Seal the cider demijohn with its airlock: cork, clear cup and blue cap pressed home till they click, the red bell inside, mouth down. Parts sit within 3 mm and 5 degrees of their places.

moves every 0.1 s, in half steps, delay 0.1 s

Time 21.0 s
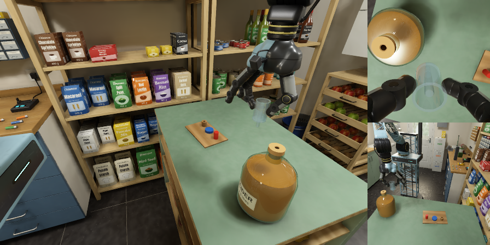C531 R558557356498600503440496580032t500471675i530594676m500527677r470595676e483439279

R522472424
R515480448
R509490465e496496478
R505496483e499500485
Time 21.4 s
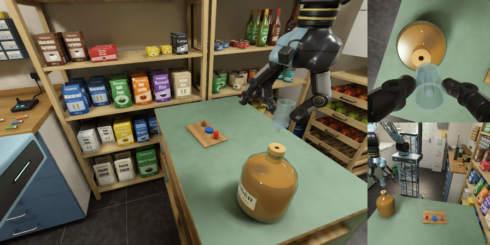C531 R562551342497600503440496580032t500471675i530594676m500527677r470595676e481437272

hold
hold
hold
R500506500
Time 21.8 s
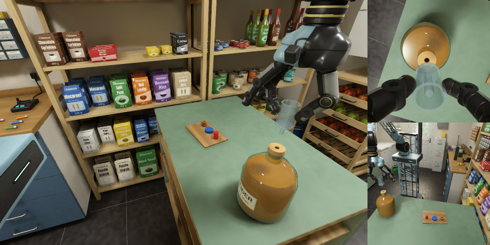C531 R563551340497600503440496580032t500471675i530594676m500527677r470595676e481437271

R501520502
R501534502
R503540501
R502534499
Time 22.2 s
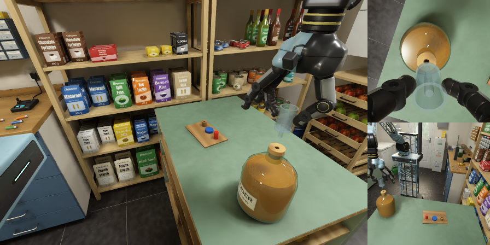C531 R563556341497600503440496580032t500471675i530594676m500527677r470595676e483439272

R500524500
R500518500
R500516500
R500514500
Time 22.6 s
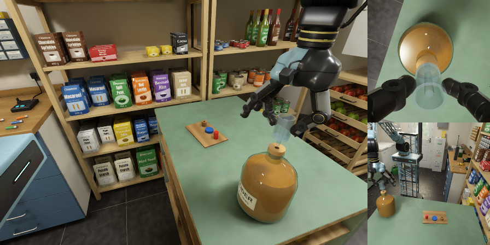C531 R563561341497600503440496580032t500471675i530594676m500527677r470595676e485441272

R500514500
R500514500
R499514498
R499512498
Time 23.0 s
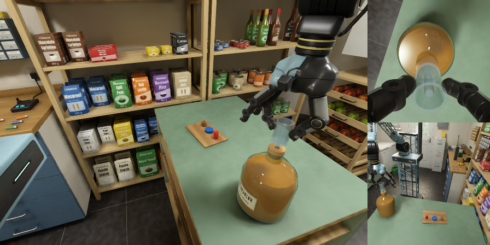C531 R563564341497600503440496580032t500471675i530594676m500527677r470595676e486442273

R498512501
R500514500
R500514500
R500514500
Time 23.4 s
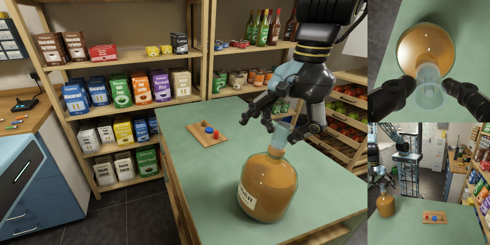C531 R563567341497600503440496580032t500471675i530594676m500527677r470595676e487443273

R500514500
R500514500
R500516500
R500518500
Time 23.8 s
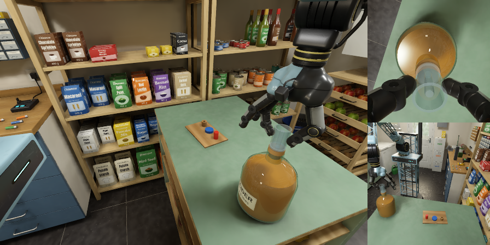C531 R563569341498600503440496580032t500472675i530594676m500527677r470595676e487443273

hold
R500518500
R500518500
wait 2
R500504500
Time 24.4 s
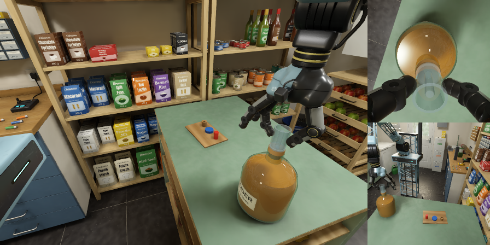C531 R563569341498600503440496580032t500472675i530594676m500527677r470595676e487443273

hold
R500504500
R500500500
hold
hold
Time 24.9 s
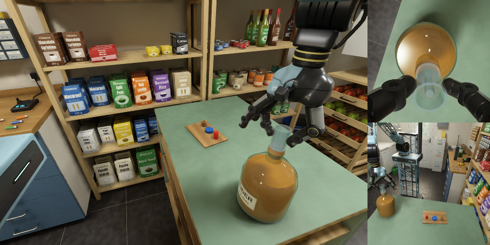C531 R563569341497600503440496580032t500472675i530594676m500527677r470595676e487443273

Rt500520493m500469488r500499500
Rt500507498m500489497
Rt500499500m500500501r500501500
Rm500501500r500501500
Rt500499500
hold
Rt500497500m500502500
R498496501t500492500i500510495m500506500r500509495
R500476500t500491500i500519489m500508500r500517490
R500448500t500494500i500521488m500506500r500518489
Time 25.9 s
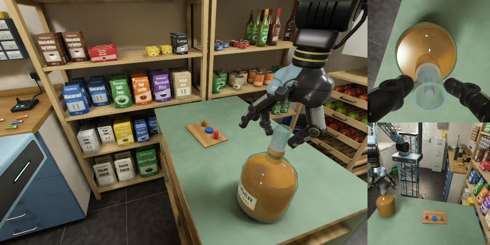C531 R563568341497600503440496580044t500466675i530598674m500533678r470599674e486442273

R498418507i500519487m500502500r500517488
R494406519500498500500t500499501i500513490r500514490
R485430552500496500500i500509493r500511492
R476468587500494500500
